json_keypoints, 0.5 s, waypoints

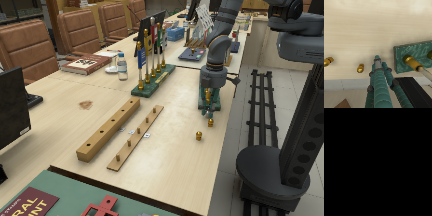R 395 396 25, 0 0 -100, 71 -71 0, 23. Base. Camera 294 1225 535, 30 -80 -52, -94 -35 0
{"arm": {"points": [394.3, 396.2, 145.5, 379.4, 411.3, 25.4, 410.2, 380.6, 25.6]}, "base": [0.0, 0.0, 0.000]}

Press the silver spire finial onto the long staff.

{"arm": {"points": [394.0, 394.6, 176.0, 383.2, 405.7, 55.9, 405.8, 383.2, 56.0]}}
